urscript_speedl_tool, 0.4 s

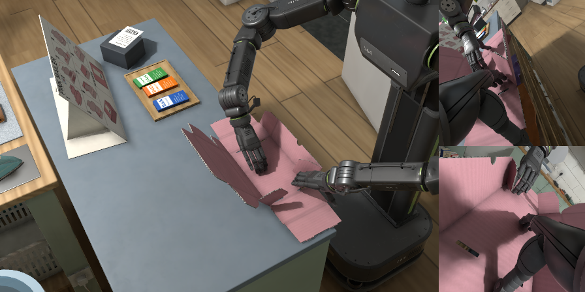R 45 1231 1047, 0 100 -3, 45 -2 -90, 81, tips 13 -31 89, 18 110 90, 4 110 91, -11 111 88, -26 106 69. L 224 1223 892, 0 100 0, 68 0 -73, 81, tips 13 26 94, 18 -104 95, 3 -105 96, -10 -105 92, -25 -101 75. Base. Camera 2089, -4 75 66, 100 5 0

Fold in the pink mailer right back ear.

speedl(in_tool([0.000, 0.000, 0.000, 0.00, 0.00, 0.00]), a=5) # right
rq_move(0) # right
set_thumb([0.000, 0.000, 0.000]) # right
set_index([0.000, 0.000, 0.000]) # right
set_middle([0.000, 0.003, 0.000]) # right
set_ring([0.000, 0.000, 0.000]) # right
set_little([0.000, 0.000, 0.000]) # right
speedl(in_tool([-0.050, 0.073, -0.087, 0.00, 0.00, -0.04]), a=5) # left
rq_move(0) # left
set_thumb([0.000, -0.010, 0.007]) # left
set_index([-0.001, 0.039, 0.017]) # left
set_middle([0.000, 0.039, 0.015]) # left
set_ring([0.000, 0.033, 0.017]) # left
set_little([0.002, 0.031, 0.023]) # left
set_base([0.000, 0.000, 0.000])
